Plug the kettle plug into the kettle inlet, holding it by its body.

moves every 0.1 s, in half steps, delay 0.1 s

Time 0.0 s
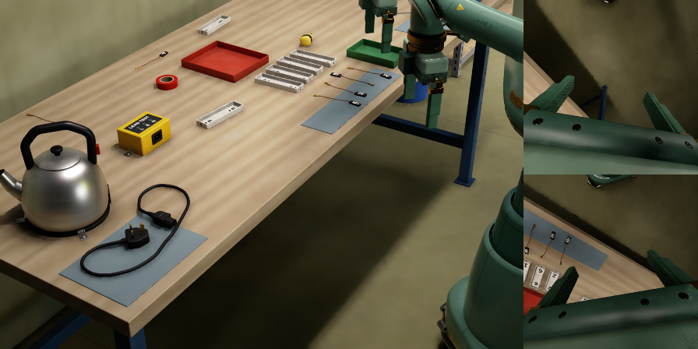C532 R560682687500600500519500402110e579632757 L568676589500600499519499402110e630637557

hold
B501501499
B502502497
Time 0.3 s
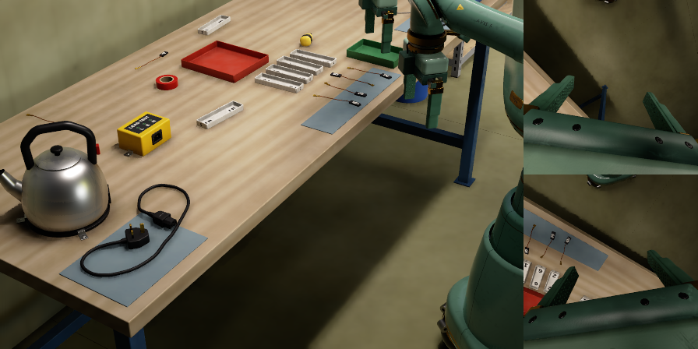C532 R560682687500600500519500402110e579632757 L568676589500600499519499402110e630637557

R500500500 L500500500 B504505494
B506508490
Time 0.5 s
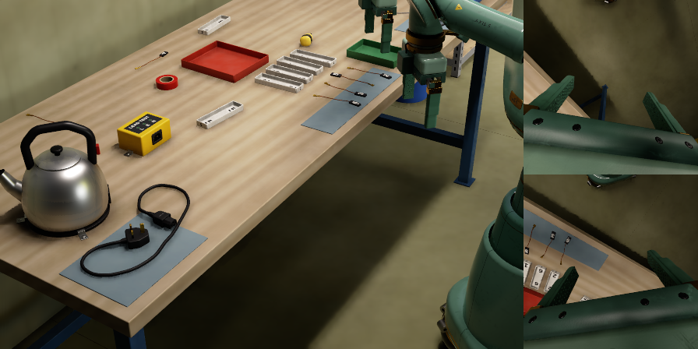C532 R559682687500600500518500402110e579632757 L567676589500600499519499402110e629637557

B508510487
B510512484
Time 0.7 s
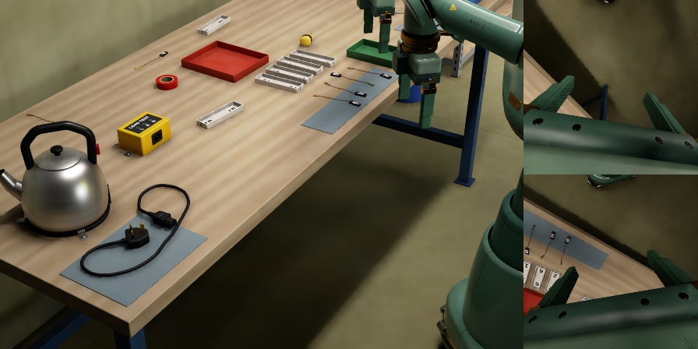C532 R558682687500600500517500401110e580632757 L564676589500600499517499401110e627637556

B512514481
B514516479
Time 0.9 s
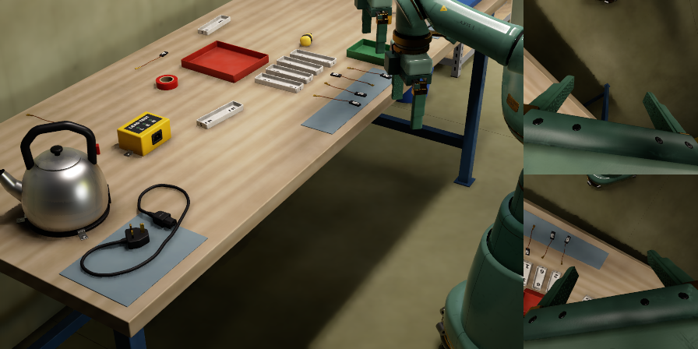C532 R557682687500600500514500401110e580632756 L560676589500600499515499401110e622637554

B516519476
B518521473
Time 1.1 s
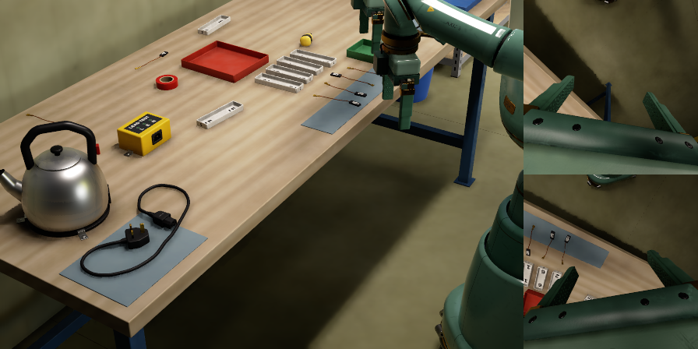C532 R555682687500600500511500401110e580632755 L555676589500600499511499401110e616637552

B520522470
B521524468
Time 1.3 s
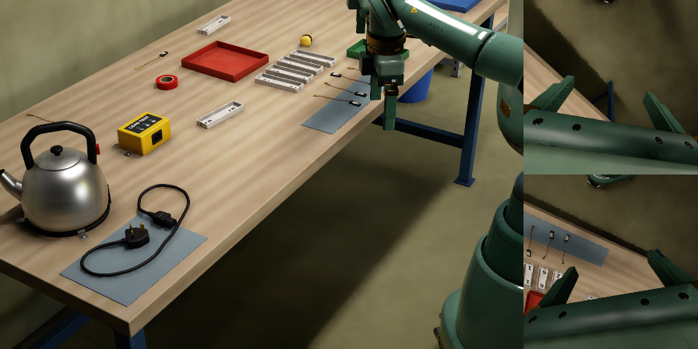C532 R552682686500600500506500400110e580632754 L548676588500600499507499400110e608637549

B522526466
B524527465
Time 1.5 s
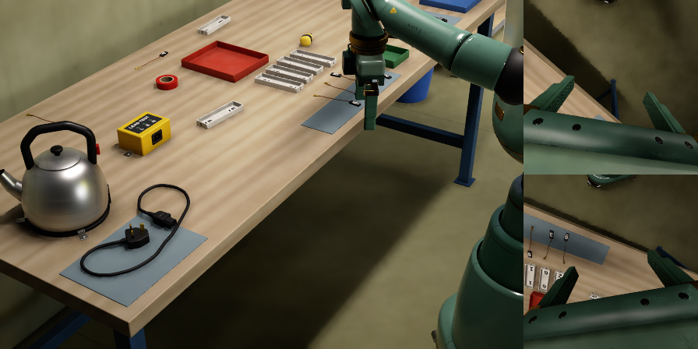C532 R549682687500600500501500400110e580632753 L540676589500600499502499400110e598637547

B525528463
B525529462
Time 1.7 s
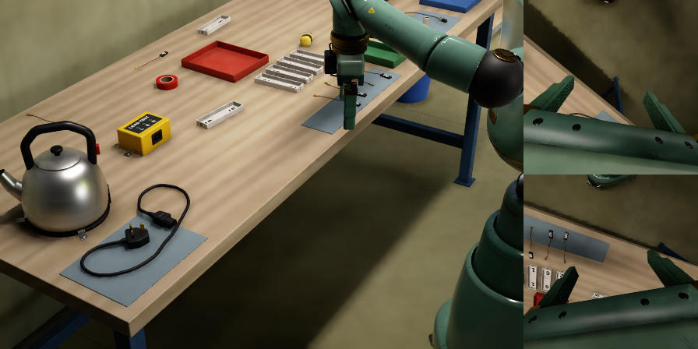C532 R545682687500600500496500400110e580632751 L531676590500600499497499400110e587637545

B526530460
B527530460
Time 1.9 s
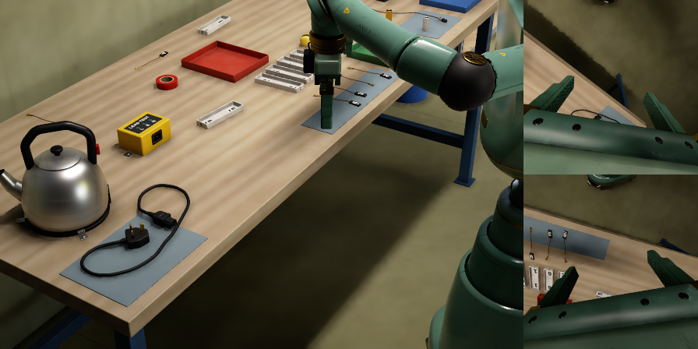C532 R541682687500600500490500400110e580632749 L521676591500600499491499400110e575637543

B528531459
B528531459
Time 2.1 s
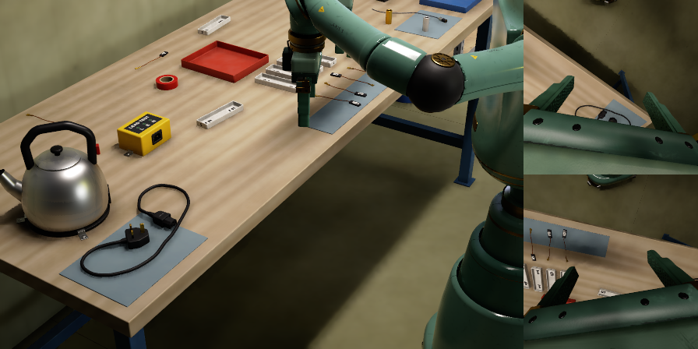C532 R538682688500600500484500401110e580632748 L512676593500600499485499401110e562637542

B528531458
B527531459
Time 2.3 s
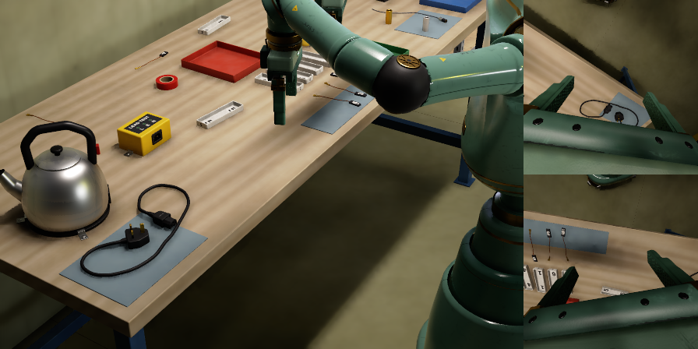C532 R534682689500600500478500403110e580632746 L502676596500600499478499402110e549637542

B527530459
R502498499 L502498499 B527530460
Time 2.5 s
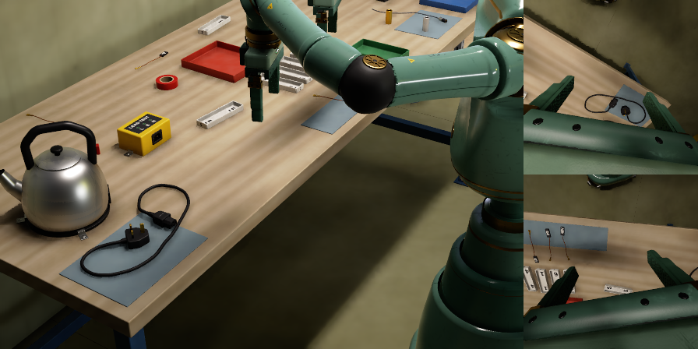C532 R530682690500600500472500404110e580632744 L492676600500600499472499404110e536637542

B526530461
B525529462
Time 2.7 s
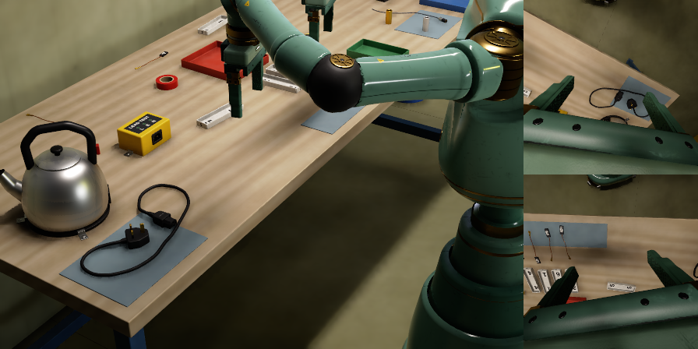C532 R526682692500600500466500406110e579632742 L483676604500600499466499406110e523637544

B525528463
B524527464
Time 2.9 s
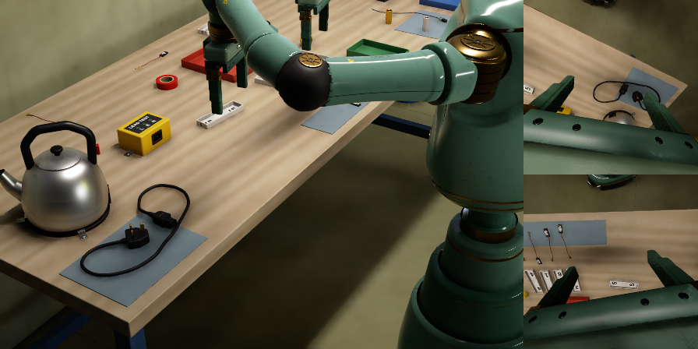C532 R523682693500600500461500408110e579632741 L475676608500600499461499408110e511637546

B522525467
B521523469
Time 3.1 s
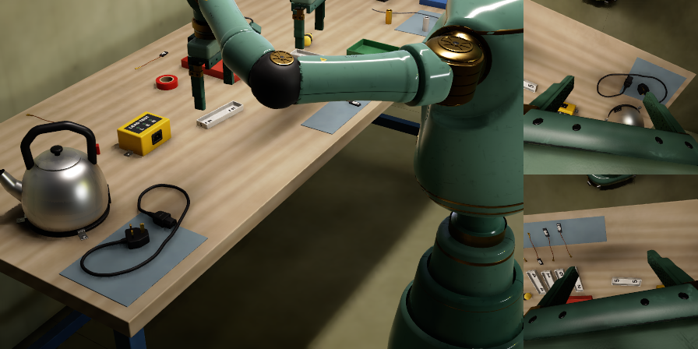C532 R520682695500600500456500410110e578632739 L467676612500600499456499410110e500637548

B519521471
B517520473
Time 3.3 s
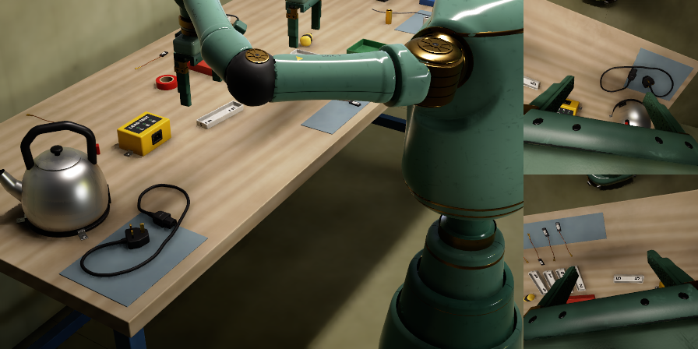C532 R517682696500600500452500412110e577632738 L461676616500600499452499412110e490637551

B516519476
B514517479
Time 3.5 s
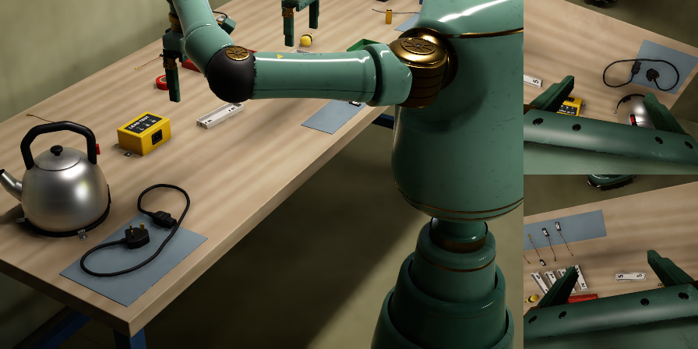C532 R515682698500600500448500414110e577632737 L456676620500600499449499414110e482637554

B512514482
B510512485
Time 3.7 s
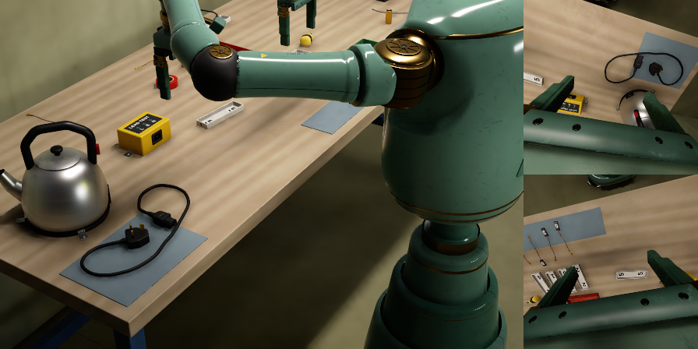C532 R513682699500600500446500416110e576632736 L452676623500600499446499416110e476637556

B508509488
B506507490
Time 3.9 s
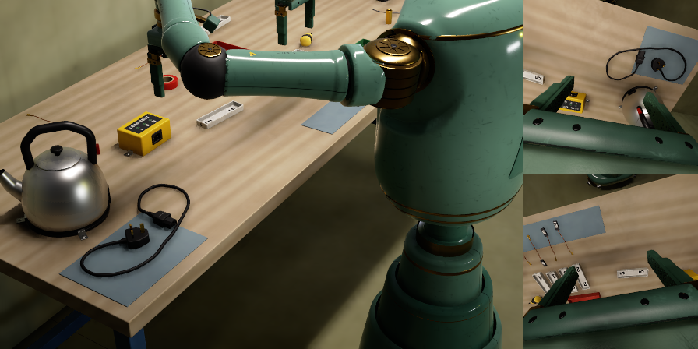C532 R512682700500600500444500417110e576632736 L449676625500600499444499417110e471637558

B504505494
hold
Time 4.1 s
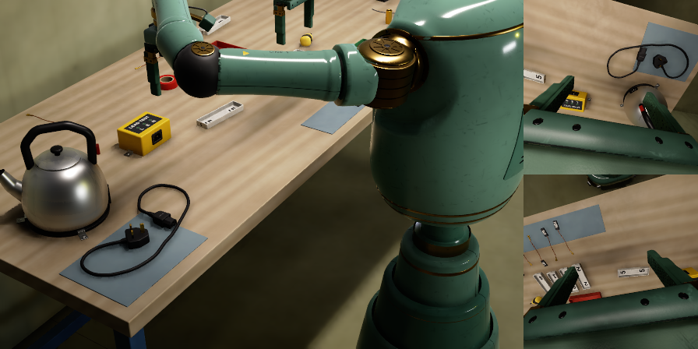C532 R512682700500600500443500418110e576632735 L447676627500600499443499418110e468637559

hold
hold
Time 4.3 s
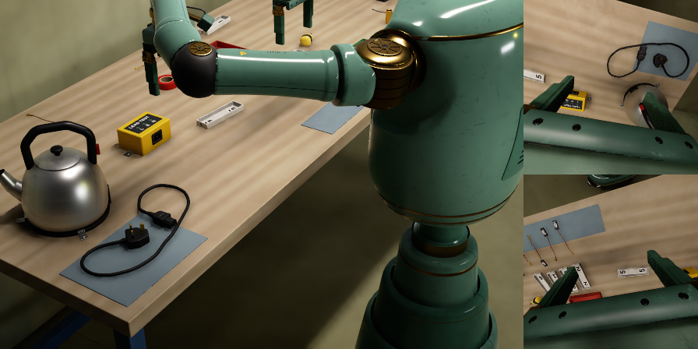C532 R512682700500600500443500418110e576632735 L447676627500600499443499418110e467637560

hold
hold
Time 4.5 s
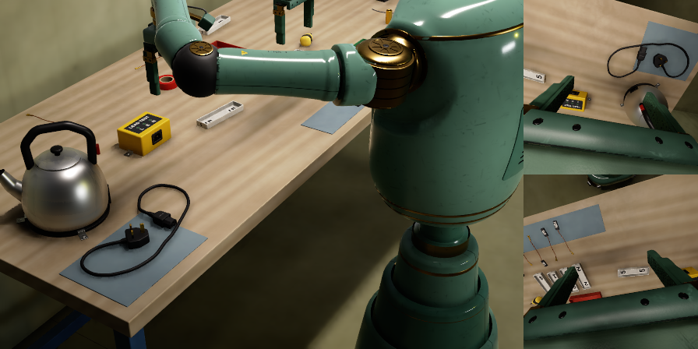C532 R512682700500600500443500418110e576632735 L447676627500600499443499418110e467637560

L495512489499500498460
L489528478497500497460
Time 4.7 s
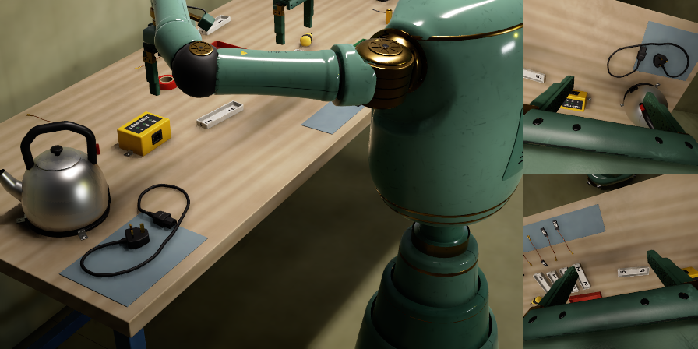C532 R512682700500600500443500418110e576632735 L447676626500600499443499418110e467637560

L482552464496498495460
L476574451496498493464
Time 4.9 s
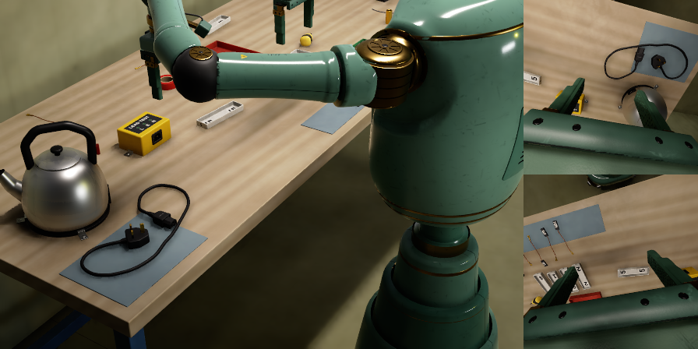C532 R512682700500600500443500418110e576632735 L445680624501600498443499418070e467639558

L473586448496498493500
L473590452496498493500
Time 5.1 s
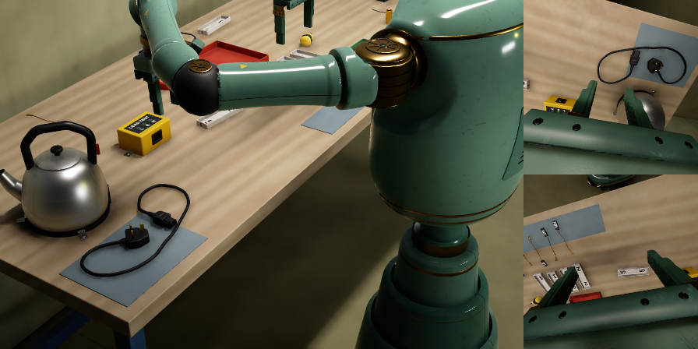C532 R512682700500600500443500418110e576632735 L443689618505600496444499417044e468643555

L475594453496498493500
L478596455496498493500
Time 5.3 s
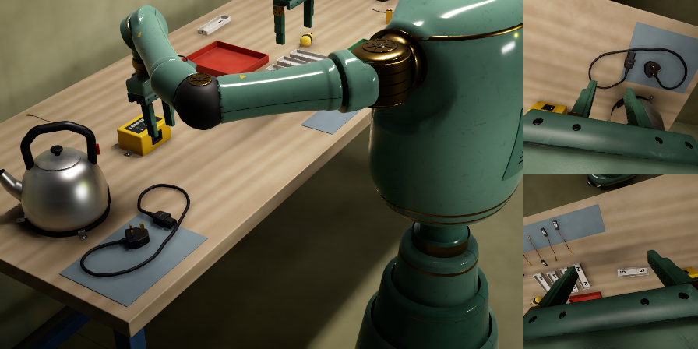C532 R512682700500600500443500418110e576632735 L440700613508600495444500417044e468648552

L479596458496498495500
L480598464496498495500
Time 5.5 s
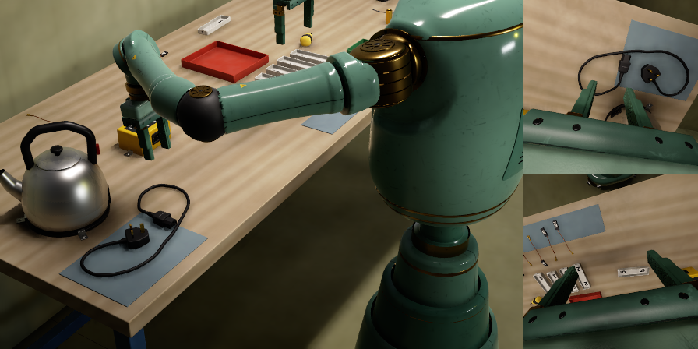C532 R512682700500600500443500418110e576632735 L437710608511599493445500416044e469653551

L482598468497498497500
L483592474497498497500
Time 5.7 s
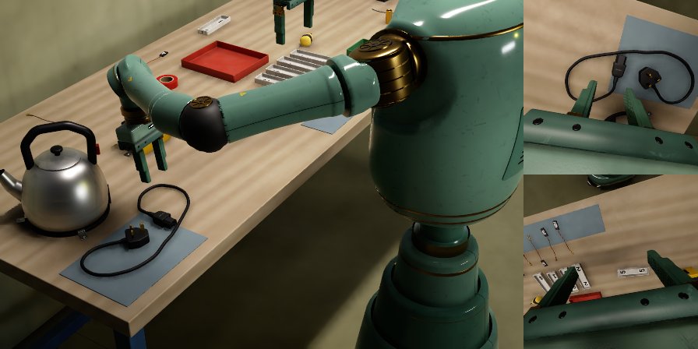C532 R512682700500600500443500418110e576632735 L435721604513599492446500416044e470658551

L490572480
L495546489500500500500
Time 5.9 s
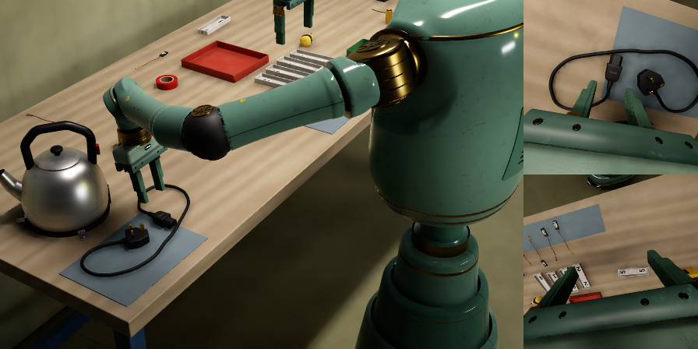C532 R512682700500600500443500418110e576632735 L433731601515598490446500416044e470663552

L499520496
L500504500
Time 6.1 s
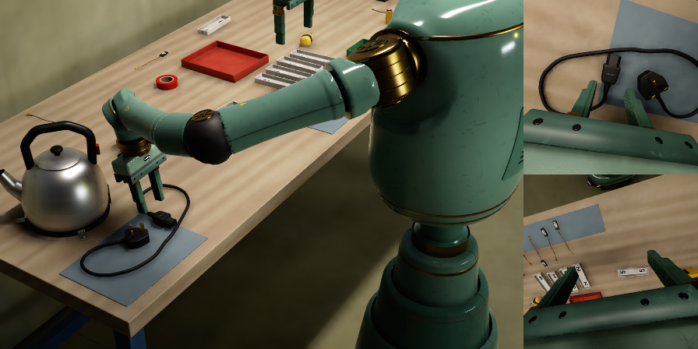C532 R512682700500600500443500418110e576632735 L433735600515598490446500416044e471666552

L500498500
hold
hold
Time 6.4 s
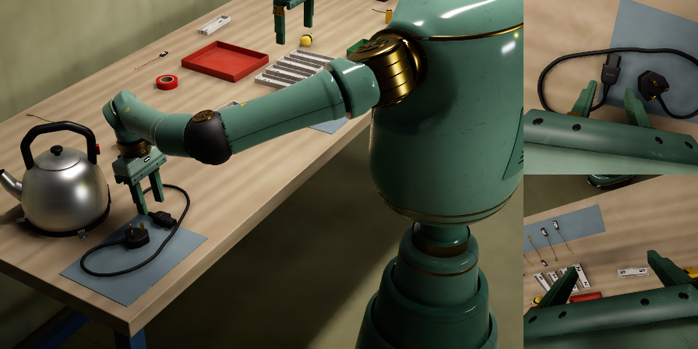C532 R512682700500600500443500418110e576632735 L433735600515598490446500416044e471666552

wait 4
L508504500500502500500
L516514497
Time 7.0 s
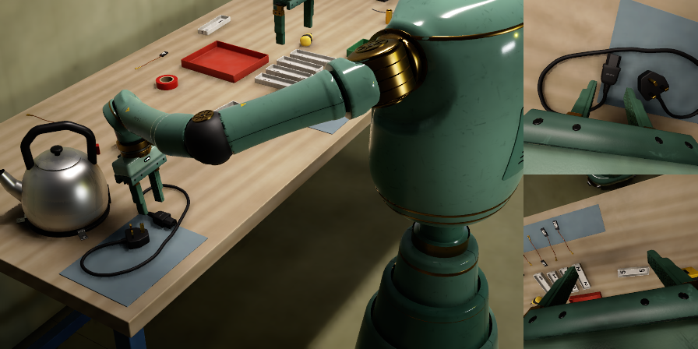C532 R512682700500600500443500418110e576632735 L433735600515598491446500416044e471666552

L518526497500502500500
L517530495
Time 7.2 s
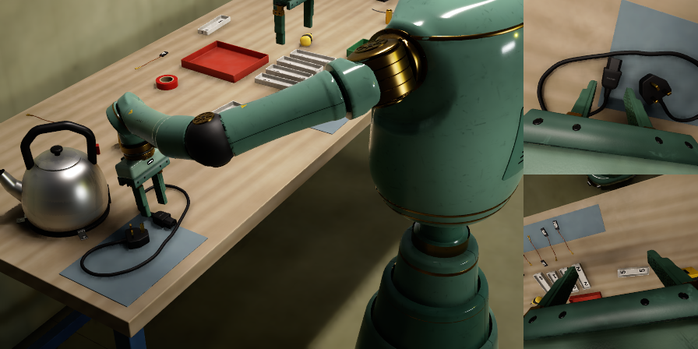C532 R512682700500600500443500418110e576632735 L435737600514598490445500416044e471666551

L511526496
L508520498
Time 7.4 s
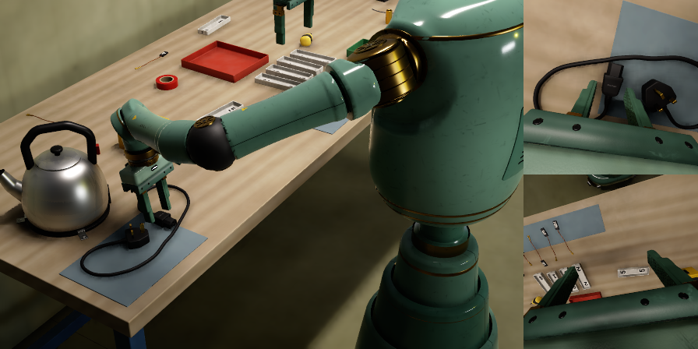C532 R512682700500600500443500418110e576632735 L436740600515598490445500416044e472668551

L504512499
hold
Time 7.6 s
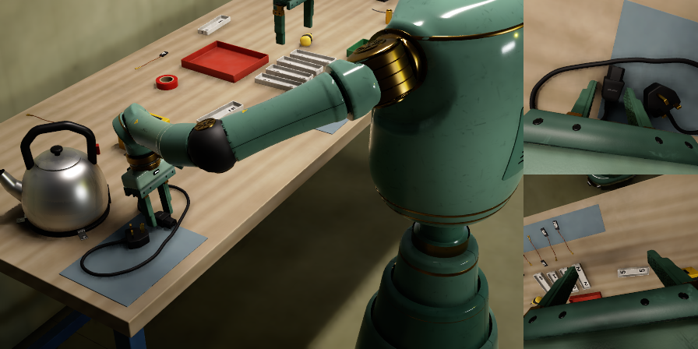C532 R512682700500600500443500418110e576632735 L437743599515598490445500417044e472669551

hold
hold
L500498500500500500460
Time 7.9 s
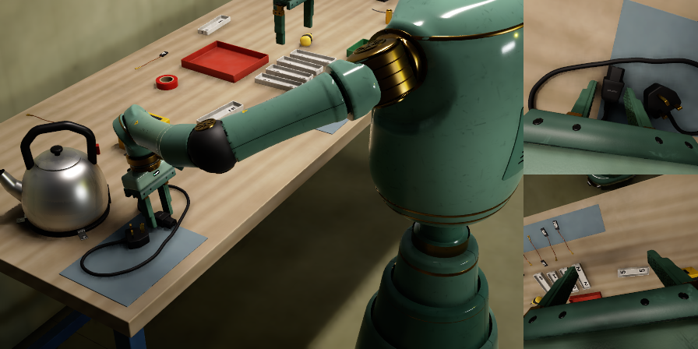C532 R512682700500600500443500418110e576632735 L437743599515598490445500417044e472669551

L500498500500500500460
L502498499500500500471
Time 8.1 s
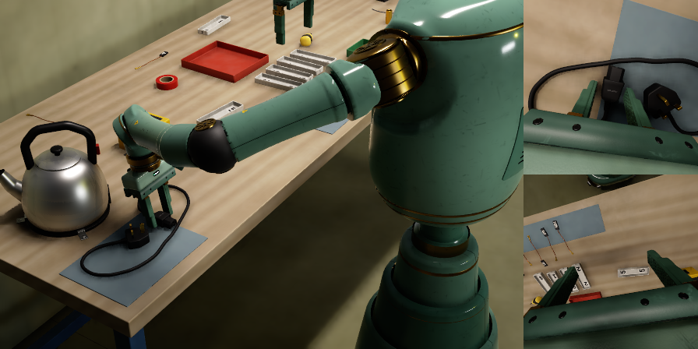C532 R512682700500600500443500418110e576632735 L437743599515598490445500417043e472669551

hold
hold
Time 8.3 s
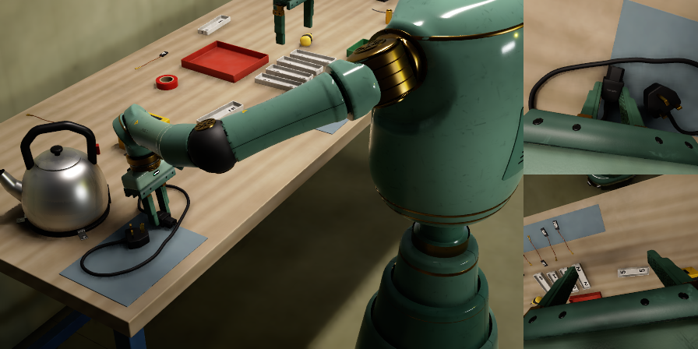C532 R512682700500600500443500418110e576632735 L437743599515598490445500417028e472669551

hold
L501498502500502500500
L499496503500506500500
L497492505500514500500
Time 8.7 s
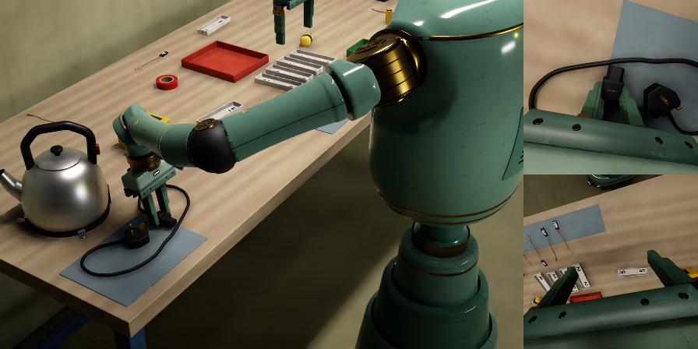C532 R512682700500600500443500418110e576632735 L437743599515598490444500417028e472669551

L496490508500520500500
L497490509500526500500
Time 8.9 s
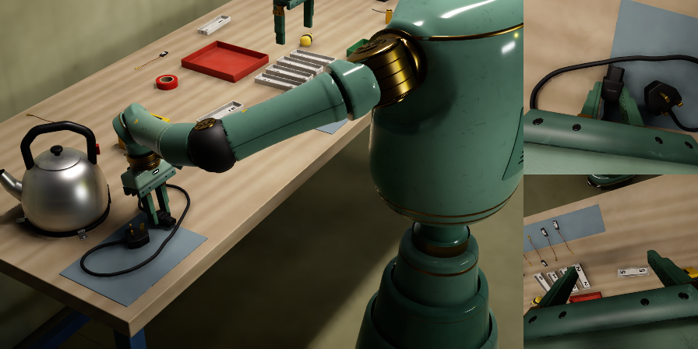C532 R512682700500600500443500418110e576632735 L436742600514598489440500420028e472669551

L497492511501532502500
L497494511501536502500
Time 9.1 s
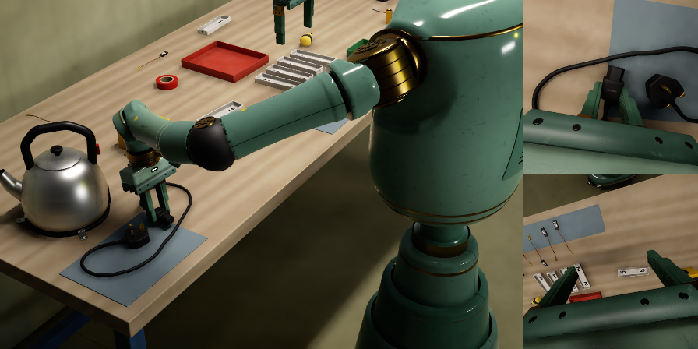C532 R512682700500600500443500418110e576632735 L436741601513598488433500426028e472669553

L497494511500536500500
L497494511500536500500
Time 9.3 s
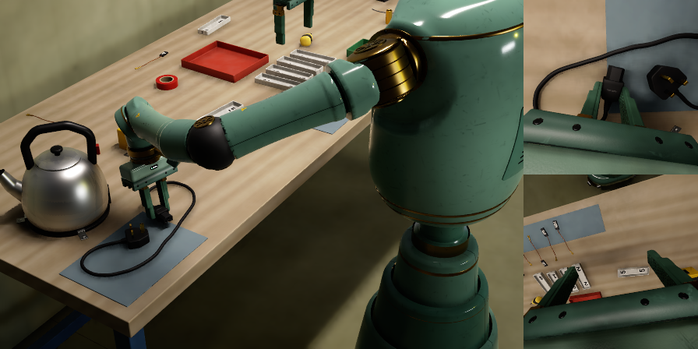C532 R512682700500600500443500418110e576632735 L436741602511599487424500435028e472669554

L499496511500536500500
L499498511500536500500
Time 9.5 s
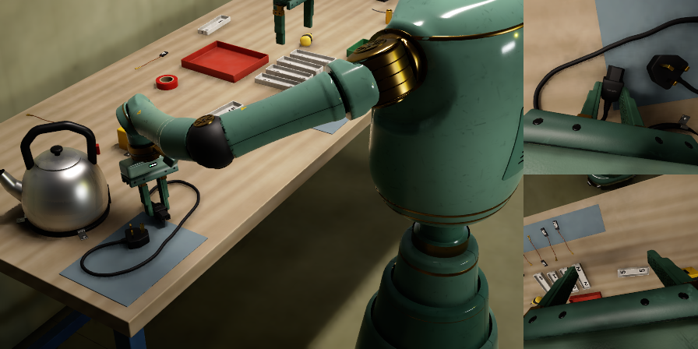C532 R512682700500600500443500418110e576632735 L435740603509598485416500446028e472669555

L499498511500534500500
L499498511500534500500
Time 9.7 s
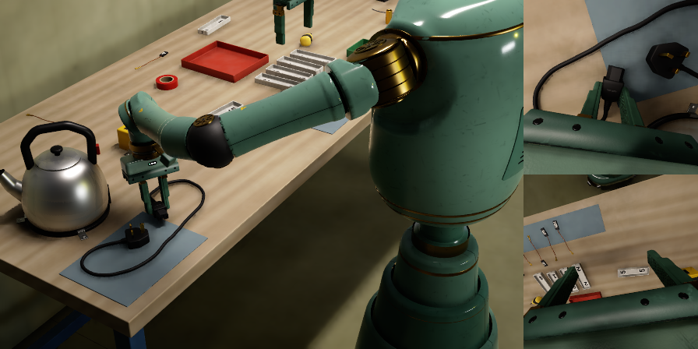C532 R512682700500600500443500418110e576632735 L435740605507598484409500459028e471670556

L499498511500536500500
L499500511501536502500
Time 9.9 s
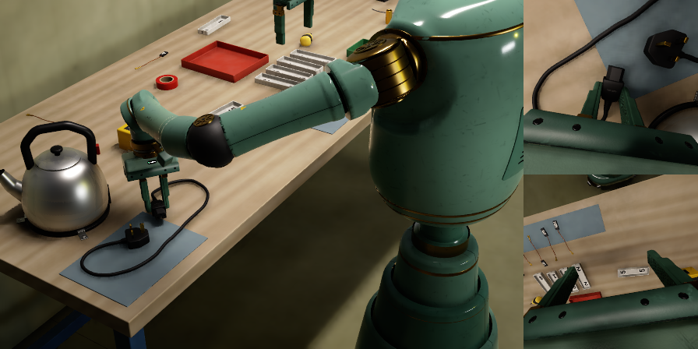C532 R512682700500600500443500418110e576632735 L435740606506598483404500471028e471670557

L497502511501536502500
L497502511500536500500
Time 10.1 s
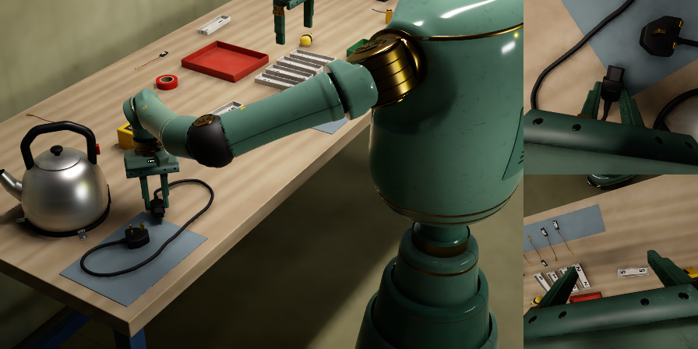C532 R512682700500600500443500418110e576632735 L434740607503598483401500484028e472671557

L497504511500534500500
L497506509500534500500
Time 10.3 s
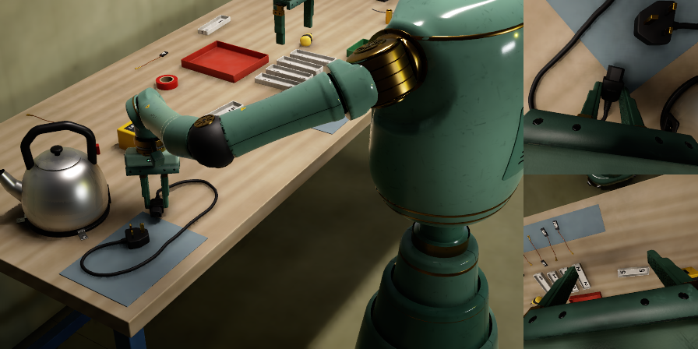C532 R512682700500600500443500418110e576632735 L434741608501598483400500498028e472671558

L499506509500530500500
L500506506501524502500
